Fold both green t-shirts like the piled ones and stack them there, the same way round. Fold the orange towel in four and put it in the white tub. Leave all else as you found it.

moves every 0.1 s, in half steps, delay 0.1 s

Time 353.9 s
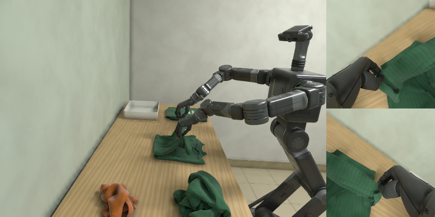C516 R536627627488599494401488505000t514549620i518558625m503556624r487552621l472554609e616558687 L533632568488599508599512495000t516452620i517439625m504443624r488447622l472445609e600571494

R477466500501500504500 L479472499500500506500
R468456500500500506500 L473464499500500506500
R471458498500500506500 L475466498500500506500
R471458498500500506500 L473466497500500506500
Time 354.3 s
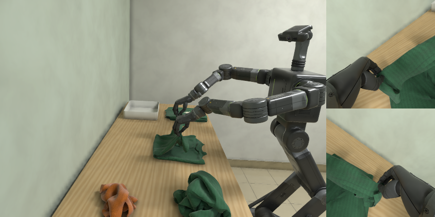C516 R531621628485599494401485505000t514549620i518558625m503556624r487552621l472554609e616557686 L529627568485599508599515495000t516452620i517439625m504443624r488447622l472445609e600569494

R470460500500500506500 L475468498500500506500
R470458500500500506500e491482488 L475466498502498507500e495484507
R473460499500500506500e492480487 L477468498502500507500e496482505
R484474498 L485478499501500504500
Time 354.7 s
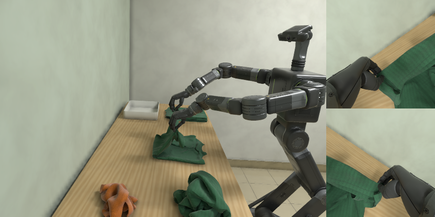C516 R524613628481598494402481505000t514549620i518558625m503556624r487552621l472554609e614554684 L523621568480598508598520495000t516452620i517439625m504443624r488447622l472445609e599567496

R496490501501500503500
hold
hold
hold
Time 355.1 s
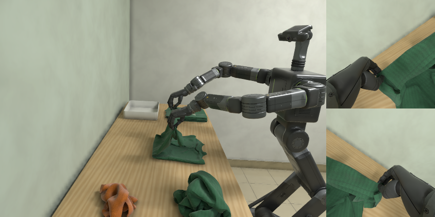C516 R523611628479598494402479505000t514549620i518558625m503556624r487552621l472554609e613552683 L521619568479598508598521495000t516452620i517439625m504443624r488447622l472445609e598565496

hold
B505499500
B516497500
L498500499 B527495500
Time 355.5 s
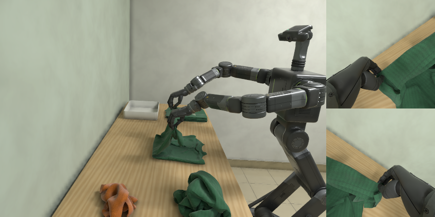C516 R522610628479598494402479505000t514549620i518558625m503556624r487552621l472554609e613552683 L521619568479597508598521495000t516452620i517439625m504443624r488447622l472445609e598565496

B537494500
B545493501
B548492501
B549491501
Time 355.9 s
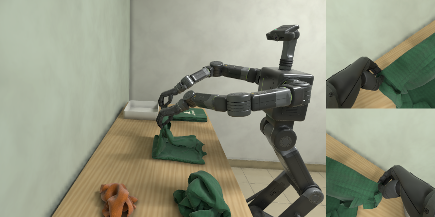C516 R504611631479598494402479505000t514549620i518558625m503556624r487552621l472554609e598552686 L503619571479598508598521495000t516452620i517439625m504443624r488447622l472445609e583565500

B547492500
B542493500
B535494500
B525496500
